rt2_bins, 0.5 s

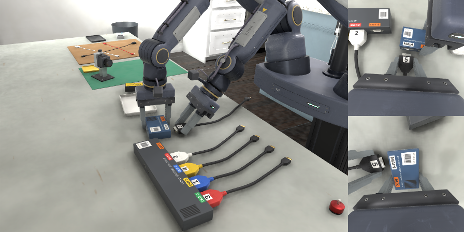R 607 -187 16, 0 1 -100, 94 -33 0, 65. L 551 -119 21, 61 -15 -78, -26 -97 -1, 39. Camera 1000 504 488, -48 -72 -49, -84 55 1

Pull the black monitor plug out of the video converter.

0 128 128 128 128 128 128 77 128 128 128 128 128 128 197
